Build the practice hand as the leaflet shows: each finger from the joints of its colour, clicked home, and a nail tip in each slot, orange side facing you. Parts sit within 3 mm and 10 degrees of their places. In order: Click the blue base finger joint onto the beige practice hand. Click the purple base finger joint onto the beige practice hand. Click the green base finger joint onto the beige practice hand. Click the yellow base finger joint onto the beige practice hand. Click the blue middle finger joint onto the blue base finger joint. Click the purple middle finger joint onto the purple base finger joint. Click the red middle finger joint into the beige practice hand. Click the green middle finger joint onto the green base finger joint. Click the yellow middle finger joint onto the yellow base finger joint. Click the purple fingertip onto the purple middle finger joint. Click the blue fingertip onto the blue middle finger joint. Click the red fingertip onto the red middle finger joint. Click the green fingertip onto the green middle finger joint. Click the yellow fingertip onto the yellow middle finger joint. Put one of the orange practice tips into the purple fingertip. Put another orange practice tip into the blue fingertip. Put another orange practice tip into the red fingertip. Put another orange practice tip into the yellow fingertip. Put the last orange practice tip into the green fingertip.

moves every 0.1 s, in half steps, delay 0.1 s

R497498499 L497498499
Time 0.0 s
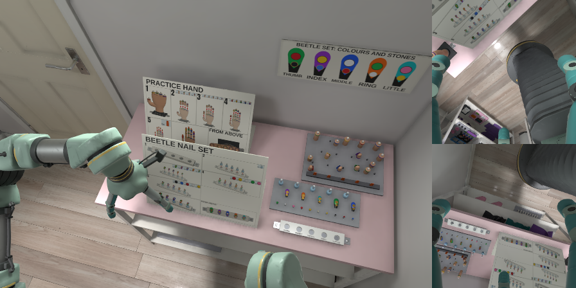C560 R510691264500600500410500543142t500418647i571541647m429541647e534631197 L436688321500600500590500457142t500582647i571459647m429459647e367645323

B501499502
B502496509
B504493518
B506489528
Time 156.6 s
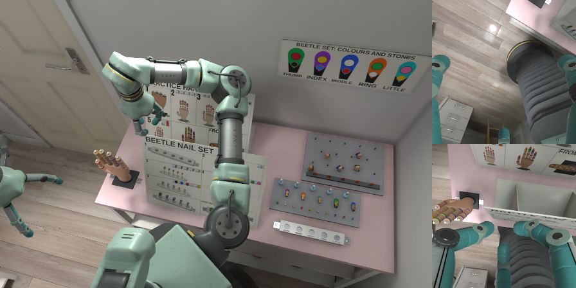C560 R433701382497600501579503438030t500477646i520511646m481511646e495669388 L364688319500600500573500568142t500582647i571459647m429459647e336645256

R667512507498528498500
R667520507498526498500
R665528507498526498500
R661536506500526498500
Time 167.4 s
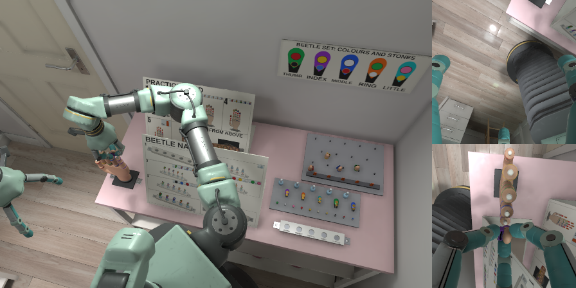C560 R395728374500600500564500577012t500486646i514508646m490506646e463683386 L363688319500600500573500568142t500582647i571459647m429459647e336645256

R502502496502490500500
R501506494502482500500
R501512494502482500500
R502514496
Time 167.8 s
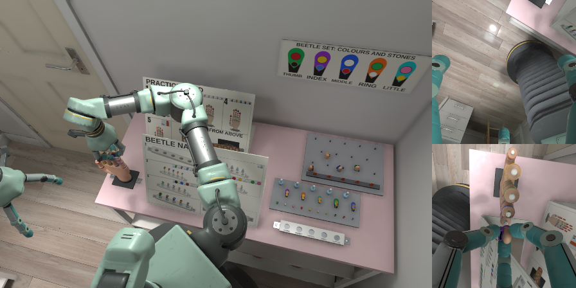C560 R395729373500600501559499581012t500486646i514508646m490506646e463683386 L363688319500600500573500568142t500582647i571459647m429459647e336645256

R502516498
R502514498
R502514498
R502512498
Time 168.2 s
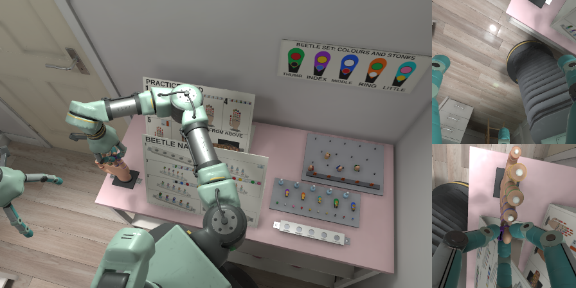C560 R395732373500600501557499582012t500486646i514508646m490506646e463684386 L364688319500600500573500568142t500582647i571459647m429459647e336645256

hold
Ri489495495m508497496
Rt500506497i488494494m509497495
Rt500507496m510496494
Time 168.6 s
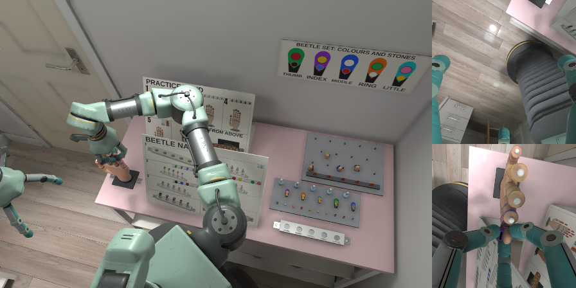C560 R395733373500600501557499582012t500486646i514508646m490506646e463685386 L364688318500600500573500568142t500582647i571459647m429459647e336645256

Rm510496495
Rt500509496i485492492m512495494
Rt500514493i479488487m518491489
R502502498t500515492i478487485m519490487
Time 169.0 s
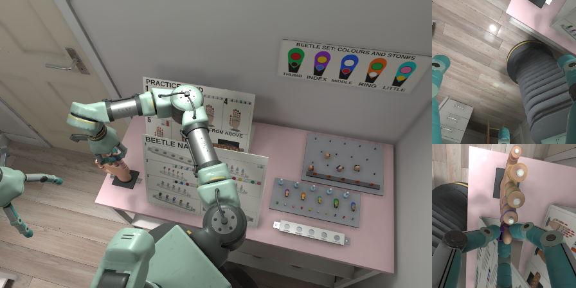C560 R395733373500600501557499582011t500486646i514508646m491506646e463685386 L363688319500600500573500568142t500582647i571459647m429459647e336645256

R500508498i477487485m519491487
R500514498i478488486m519491488
R500518498
R502522498
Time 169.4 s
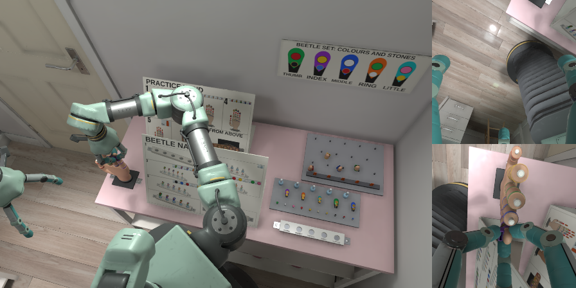C560 R395733373500600501557499582010t500487645i514508646m491505645e463686386 L364688318500600500573500568142t500582647i571459647m429459647e336645256

hold
hold
R502502500
R502494500
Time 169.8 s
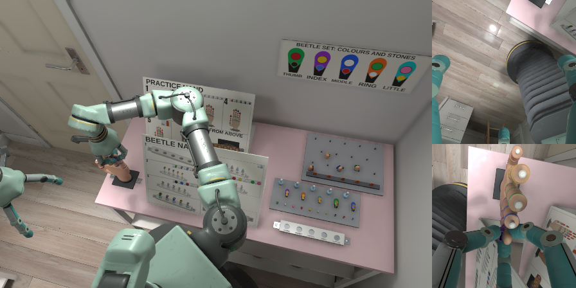C560 R395735373500600501557499582010t500487645i514508646m491505645e463687386 L364688318500600500573500568142t500582647i571459647m429459647e336645256

hold
R502494498
Rt501509496i484491491m513496493
hold
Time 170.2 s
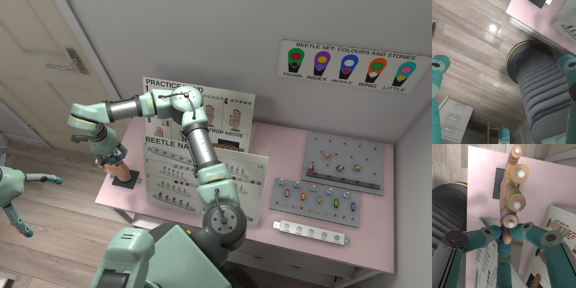C560 R395734373500600501557499582010t500487645i514508646m491505646e463686386 L363688319500600500573500568142t500582647i571459647m429459647e336645256

hold
Ri483490490m514496493
Rt500508496i487493493m510497495
Rt500503499i495497498m504499498
Rt500499500i501500500m499500500
Rt500498500i502501500m498501500
Rt500497500i502501500m498501500
Rt500496500i503502500m497502500
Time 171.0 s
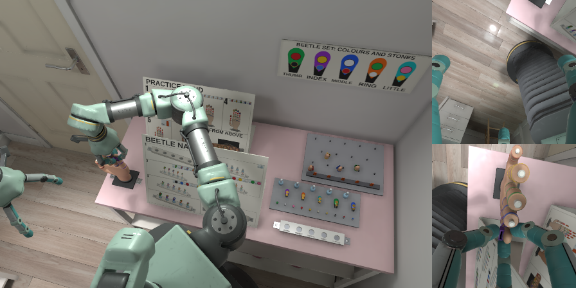C560 R395734373500600501557499582015t500485646i516509647m489506646e463686386 L364688319500600500573500568142t500582647i571459647m429459647e336645256

Rt500495500i504502500m493504500
Rt500496500i502501500
hold
hold
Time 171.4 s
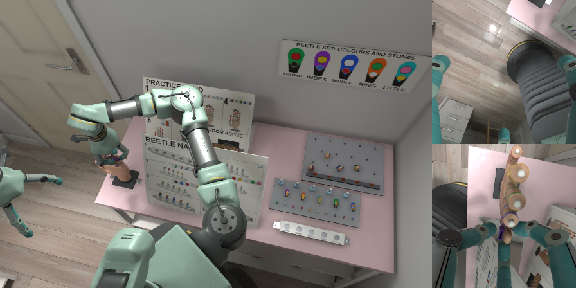C560 R395734373500600501557499582025t500479646i519511647m484510646e463686386 L363688319500600500573500568142t500582647i571459647m429459647e336645256

R502494498t500499500
R502478498
R504456498
R514422499500504500500m499500500
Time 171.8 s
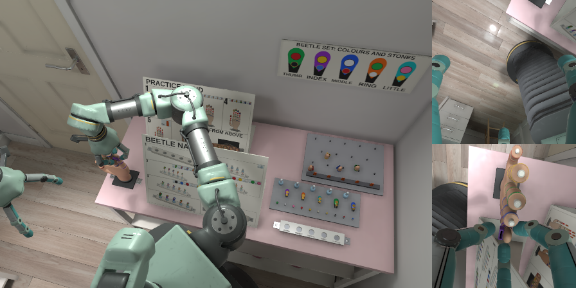C560 R395732373500600501557499582027t500478646i519511647m482511646e463684386 L363688319500600500573500568142t500582647i571459647m429459647e336645256

R526396500500508500500e510438497
R538388503500520500500
R550400502500530500500
R565422504500540500500
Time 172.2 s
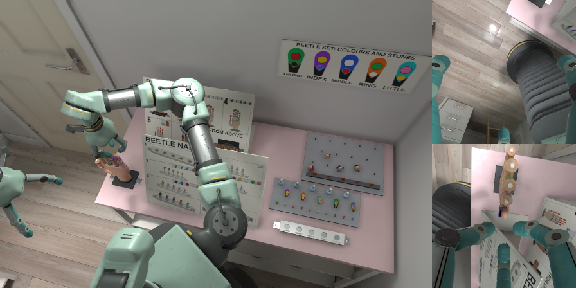C560 R398718374500600501561499580028t500478646i519511647m481511646e465676386 L363688319500600500573500568142t500582647i571459647m429459647e336645256

R581440507500544500500
R603456511500548500500
R624466513500550500500
R642478514500550498500
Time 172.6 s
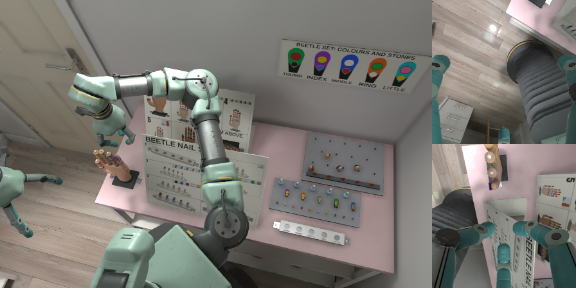C560 R411707375500600501578500562028t500478646i519511647m481511646e476670387 L363688319500600500573500568142t500582647i571459647m429459647e336645256

R654486514500550498500
R658494514500550498500
R660500516500550500500
R660504516500550500500
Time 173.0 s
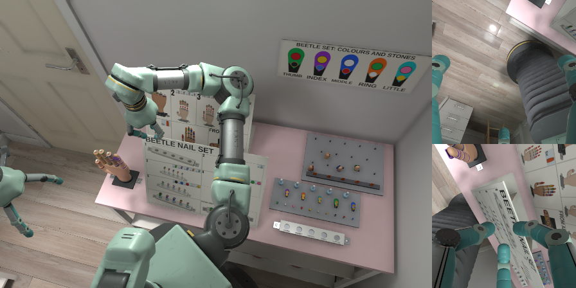C560 R436705378500600501593499537028t500478646i519511647m481511646e500671388 L364688319500600500573500568142t500582647i571459647m429459647e336645256

R660508516500550498500
R658514514500550498500
R656518514500550498500
R656524512500548500500
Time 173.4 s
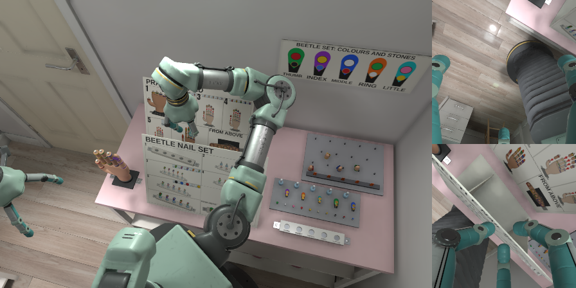C560 R463706381500600501600500508028t500478646i519511647m481511646e527675381 L364688319500600500573500568142t500582647i571459647m429459647e336645256

R656528514500548500500
R656532514500548500500
R654534514500550498500
R654536512500550498500e597540397 Le500502502
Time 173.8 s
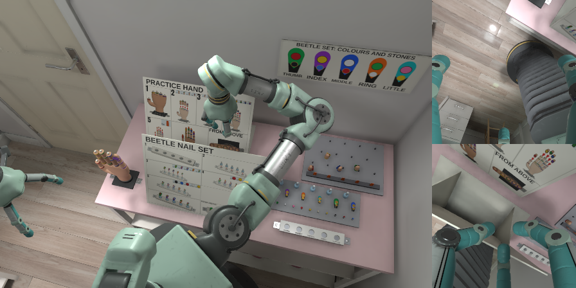C560 R490711384500600501598501479028t500478646i519511647m481511646e551684367 L364688319500600500573500568142t500582647i571459647m429459647e336645256

R654538510500550498500e593520389
R653542506500550498500e588500380
R651548503502550498500e575490377 Le502498504
R648558497502550498500e561482378
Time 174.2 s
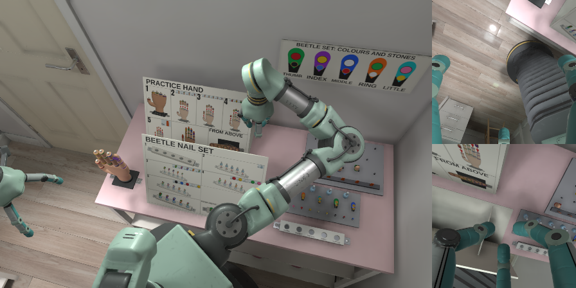C560 R516718386500600500587500451028t500478646i519511647m481511646e567690348 L364688319500600500573500568142t500582647i571459647m429459647e336645256

R644564493502550500500e550492387
R639570488502550500500e539510400
R635578482502550500500e528532411 Le502502504
R633586478500550500500e521546420
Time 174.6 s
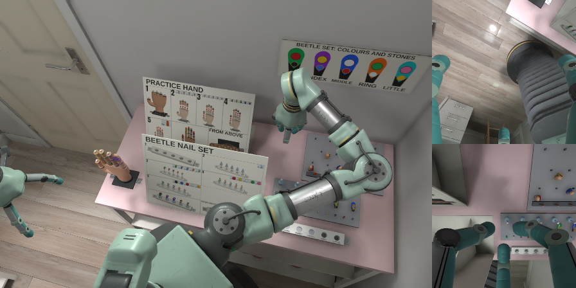C560 R541729386500600500569500428028t500478646i519511647m481511646e577688327 L364688319500600500573500568142t500582647i571459647m429459647e336645256

R630588474500548500500e514552430
R628590473500548500500
R626592473500548498500
R624594473502546498500
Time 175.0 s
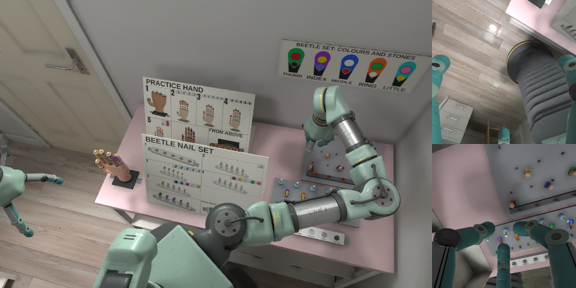C560 R564744382499600500545500411028t500478646i519511647m481511646e580696314 L364688319500600500573500568142t500582647i571459647m429459647e336645256

R620596473502540498500e497554466
R604594477502530500500e494554476
R585588480500518500500e491552491
R553576487
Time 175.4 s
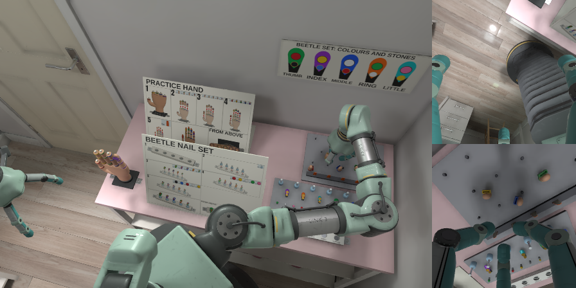C560 R584761378499600500522500402028t500478646i519511647m481511646e579705308 L364688319500600500573500568142t500582647i571459647m429459647e336645256

R525560492
R508536495
R502514498502500498500
hold
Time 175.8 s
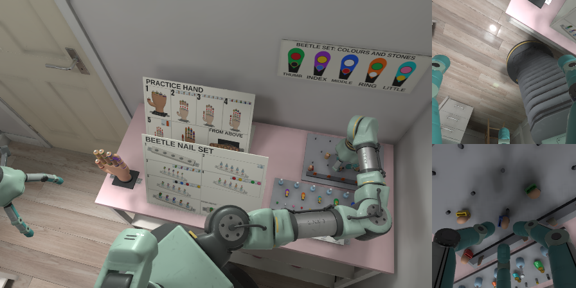C560 R591773377499600500519500402028t500478646i519511647m481511646e578711308 L364688319500600500573500568142t500582647i571459647m429459647e336645256

R500498498
hold
R500500498
R498514498500502500500
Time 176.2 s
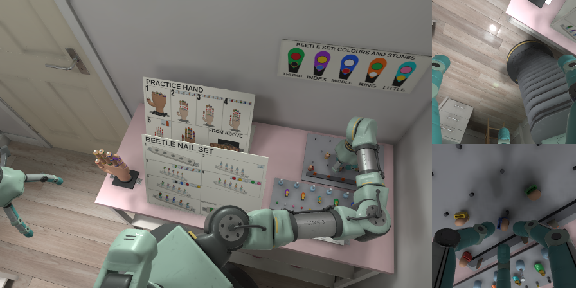C560 R591774377500600500519500402028t500478646i519511647m481511646e578712307 L364688319500600500573500568142t500582647i571459647m429459647e336645256

R498530500e497506506
R498536500e497506508
R500530498e499502506
R500518498e500498504
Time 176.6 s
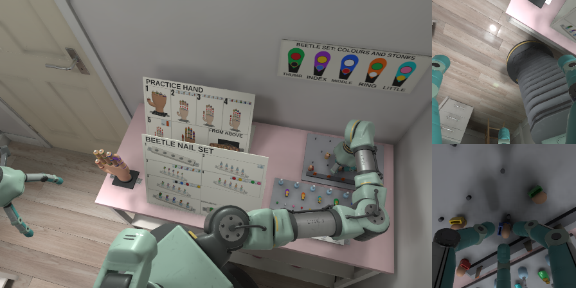C560 R591779377500600500518500402028t500478646i519511647m481511646e578713308 L364688319500600500573500568142t500582647i571459647m429459647e336645256

Re500500502
hold
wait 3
R498496496
hold
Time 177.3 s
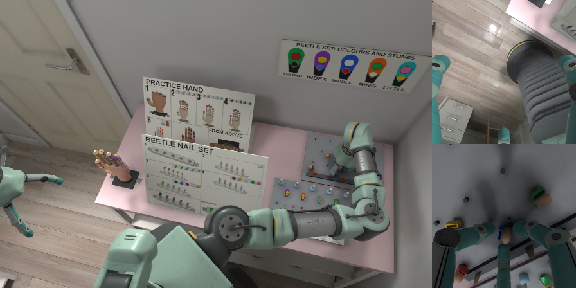C560 R591780377500600500518500402028t500478646i519511647m481511646e578713308 L364688319500600500573500568142t500582647i571459647m429459647e336645256

hold
hold
Rt500503500i496498500m503499500
Rt500504500m504498500
Rt500504500i496498500
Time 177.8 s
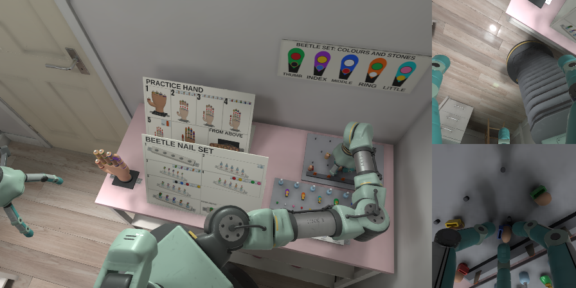C560 R591780377500600500518500402025t500480646i517510647m482510646e578713308 L364688319500600500573500568142t500582647i571459647m429459647e336645256

Rt500504500i496497500m504498500
Rt500504500i496497500m504498500
Rt500504500i495497500m504498500
Rt500499500i500500499m504498500
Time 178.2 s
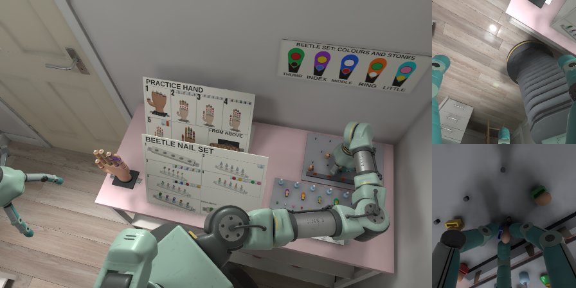C560 R591780377500600500518500402016t500484647i514508647m487508646e578713308 L364688319500600500573500568142t500582647i571459647m429459647e336645256

Rm504498500
Rm504498500
Rt500503499i497498499m502499499
Rt500506498i492495497m505497497
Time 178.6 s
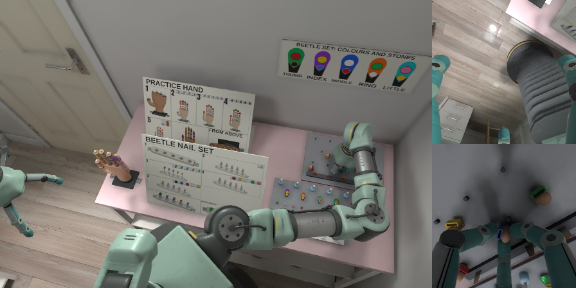C560 R591780377500600500518500402015t500482647i515508647m490506647e578713308 L364688319500600500573500568142t500582647i571459647m429459647e336645256

Rt500508497i490494496m506496495
R500494498m507496496
R500476498i492495496
R498454498
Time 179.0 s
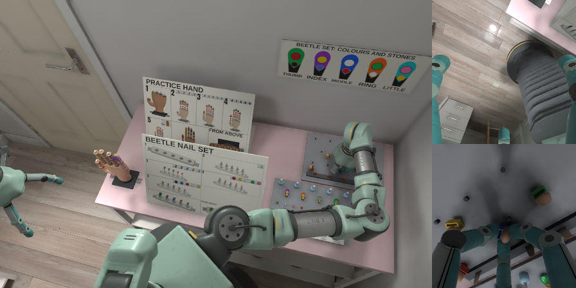C560 R591780377500600500518500402012t500484646i513508647m490505646e578713308 L364688319500600500573500568142t500582647i571459647m429459647e336645256

R488430499t500506498m507497497
R472414502500498500500e508458499
R442404507500488500500
R417398513500476500500
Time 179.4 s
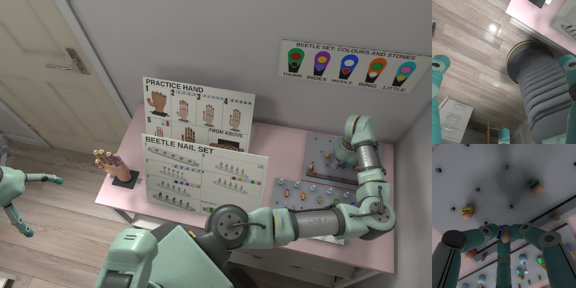C560 R588769377500600500518500402012t500484647i513508647m490505646e579707307 L364688319500600500573500568142t500582647i571459647m429459647e336645256

R389400518500464500500t500507497i491494495m508497496
R373402521500454500500t500508496i490493494m509496495e501450538
R365406522500448500500i489492494
R361408522498446502500t500508496
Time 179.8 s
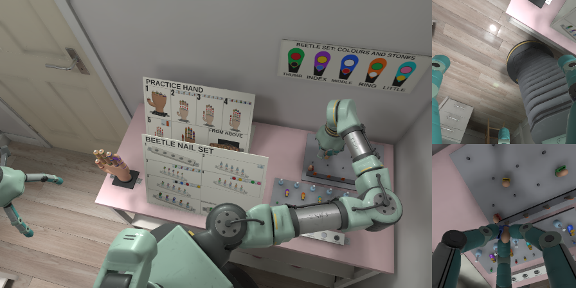C560 R570752381501600501539500408012t500484646i513508646m490506646e580698310 L364688319500600500573500568142t500582647i571459647m429459647e336645256

R359412521498446502500m510495494
R357414517498446502500e481462584
R355416513500444500500e474468591 Le500502502
R354418509500444500500m509496495e466472597
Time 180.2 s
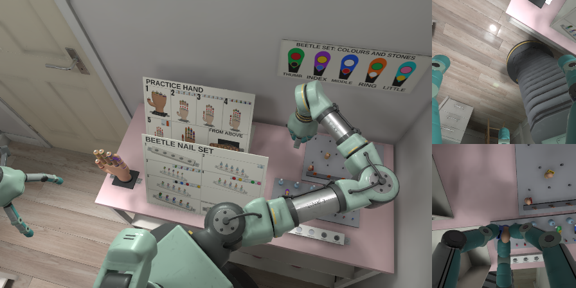C560 R546737385500600500566500425012t500484646i513508647m491505646e578690321 L364688319500600500573500568142t500582647i571459647m429459647e336645256

R352424505500446500500e457472606
R349428499498446502500e446482615
R347432494498446502500
R344438490500446502500
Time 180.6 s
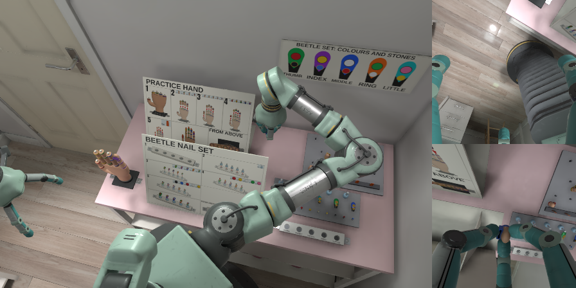C560 R520725386501600500587500450012t500484646i513508647m491505646e572685339 L364688319500600500573500568142t500582647i571459647m429459647e336645256

R344442486500446500500
R344442484500446500500
R342446480498446502500e361510635 Le500502504
R340448480498446502500e352494620
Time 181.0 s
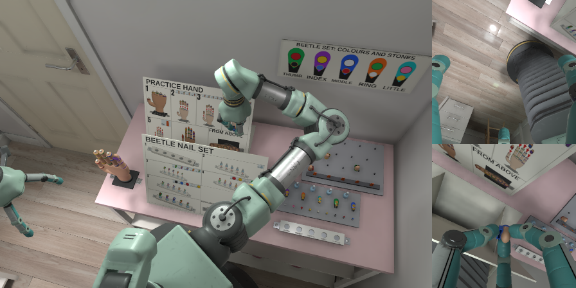C560 R494715385501600500598499480012t500484646i513508647m491505646e557685361 L364688319500600500573500568142t500582647i571459647m429459647e336645256

R340450480500446502500e350468600
R340454480500444500500e352444579
R340464480500446500500e353434561
R338470480500446500500i488492493m508497496e350440549
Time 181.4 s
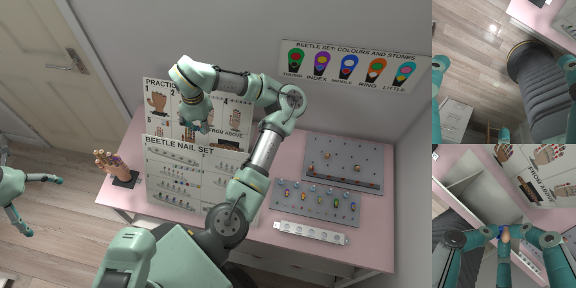C560 R466708382500600500599500513012t500484646i513508647m491505646e532681380 L364688319500600500573500568142t500582647i571459647m429459647e336645256

R336478480500446502500
R334486481500446502500
R334494481500446502500
R334498481500446502500
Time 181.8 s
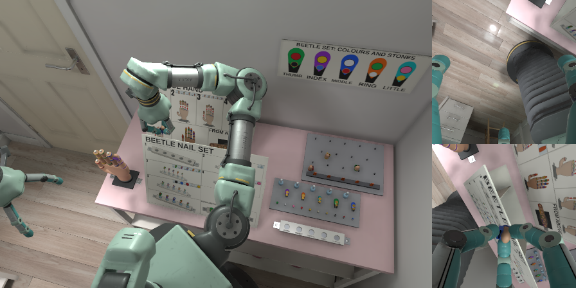C560 R438704380501600500590500543012t500484646i513508646m491506646e506672387 L364688319500600500573500568142t500582647i571459647m429459647e336645256

R335502478500446502500
R338508480500446502500
R344518482502448502500e351500475
R356532483502454502500
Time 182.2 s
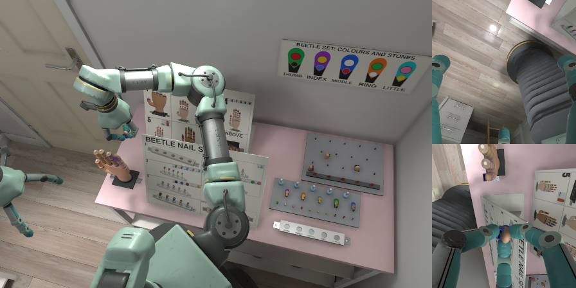C560 R410705377501600499572500570012t500484646i513508646m491506646e479668387 L364688319500600500573500568142t500582647i571459647m429459647e336645256

R384552486500466502500
R419568491500480502500
R455572496
R484566497
